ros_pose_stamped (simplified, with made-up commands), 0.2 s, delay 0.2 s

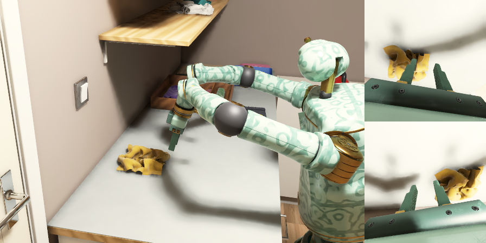R 627 -159 125, 25 0 -97, -13 99 -3, 38. L 616 34 124, 24 0 -97, 0 100 0, 41. Base. Camera 359 1247 740, 17 -90 -39, -98 -20 3
right_pose: {position: {x: 0.6266, y: -0.1590, z: 0.1248}, orientation: {x: -0.064, y: 0.990, z: -0.008, w: 0.126}}
right_gripper: {position: 0.0380}
left_pose: {position: {x: 0.6157, y: 0.0340, z: 0.1238}, orientation: {x: -0.002, y: 0.993, z: 0.002, w: 0.120}}
left_gripper: {position: 0.0405}
base: {forward: 0.0000, left: 0.0000, turn_left: 0.000}

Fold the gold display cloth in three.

right_pose: {position: {x: 0.6266, y: -0.1597, z: 0.1246}, orientation: {x: -0.064, y: 0.990, z: -0.008, w: 0.126}}
left_pose: {position: {x: 0.6158, y: 0.0333, z: 0.1238}, orientation: {x: -0.002, y: 0.993, z: 0.003, w: 0.120}}
base: {forward: 0.0000, left: 0.0288, turn_left: 0.000}
